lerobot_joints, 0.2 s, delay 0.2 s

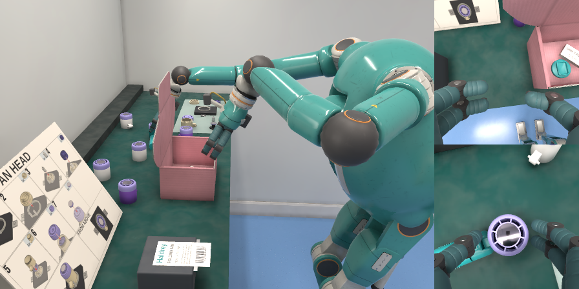R joints 75 40 -38 45 -131 67 -66, 735 -342 52, 45 -9 -89, -17 -99 1, 62, tips 0 -40 146, 12 39 147, -12 39 147. L joints 74 75 -44 125 -108 85 -33, 488 222 201, 46 -7 -89, -16 -99 -1, 40, tips 0 29 130, 12 -28 131, -12 -28 130. Torso joints 459. Base. Camera 445 1124 607, 3 -92 -39, -100 -4 2
{"right_j1.pos": 75.0, "right_j2.pos": 40.1, "right_j3.pos": -38.2, "right_j4.pos": 44.7, "right_j5.pos": -131.4, "right_j6.pos": 66.6, "right_j7.pos": -65.7, "right_grip.pos": 49, "right_thumb_x.pos": 0.0, "right_thumb_y.pos": -40.2, "right_thumb_z.pos": 145.7, "right_index_x.pos": 11.5, "right_index_y.pos": 39.3, "right_index_z.pos": 146.8, "right_middle_x.pos": -11.5, "right_middle_y.pos": 39.1, "right_middle_z.pos": 146.8, "left_j1.pos": 73.5, "left_j2.pos": 74.7, "left_j3.pos": -44.3, "left_j4.pos": 125.4, "left_j5.pos": -108.4, "left_j6.pos": 84.8, "left_j7.pos": -33.0, "left_grip.pos": 32, "left_thumb_x.pos": 0.0, "left_thumb_y.pos": 29.1, "left_thumb_z.pos": 129.8, "left_index_x.pos": 11.5, "left_index_y.pos": -28.4, "left_index_z.pos": 130.6, "left_middle_x.pos": -11.5, "left_middle_y.pos": -27.6, "left_middle_z.pos": 130.3, "t1.pos": 458.6, "forward.pos": 0.0, "left.pos": 0.0, "turn_left.pos": 0.0}

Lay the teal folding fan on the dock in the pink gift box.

{"right_j1.pos": 74.9, "right_j2.pos": 40.2, "right_j3.pos": -38.2, "right_j4.pos": 44.8, "right_j5.pos": -131.4, "right_j6.pos": 66.7, "right_j7.pos": -65.7, "right_grip.pos": 39, "right_thumb_x.pos": 0.0, "right_thumb_y.pos": -32.7, "right_thumb_z.pos": 145.8, "right_index_x.pos": 11.5, "right_index_y.pos": 32.0, "right_index_z.pos": 146.9, "right_middle_x.pos": -11.5, "right_middle_y.pos": 31.8, "right_middle_z.pos": 146.8, "left_j1.pos": 73.5, "left_j2.pos": 74.7, "left_j3.pos": -44.3, "left_j4.pos": 125.4, "left_j5.pos": -108.4, "left_j6.pos": 84.8, "left_j7.pos": -33.0, "left_grip.pos": 32, "left_thumb_x.pos": 0.0, "left_thumb_y.pos": 29.0, "left_thumb_z.pos": 129.8, "left_index_x.pos": 11.5, "left_index_y.pos": -28.5, "left_index_z.pos": 130.5, "left_middle_x.pos": -11.5, "left_middle_y.pos": -27.7, "left_middle_z.pos": 130.3, "t1.pos": 458.6, "forward.pos": 0.0, "left.pos": 0.1, "turn_left.pos": 0.0}
